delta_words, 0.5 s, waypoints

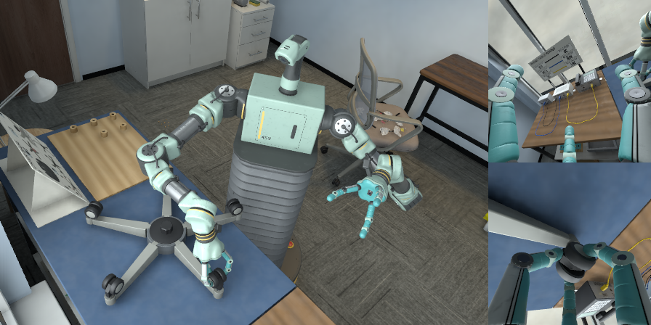R 39 1090 686, 24 94 -24, 65 -34 -68, 39, tips 0 -20 145, 27 15 146, -28 16 146. L 422 806 743, -60 8 -79, -79 4 61, 142, tips 0 82 147, 71 -41 147, -71 -41 147. Base. Camera 1172, 8 66 75, 99 -12 0

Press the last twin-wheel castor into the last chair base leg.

R down 15 away 1 close 15t500520490i465484480m536484480 L away 1 tipaway 0m500500500 B500500500
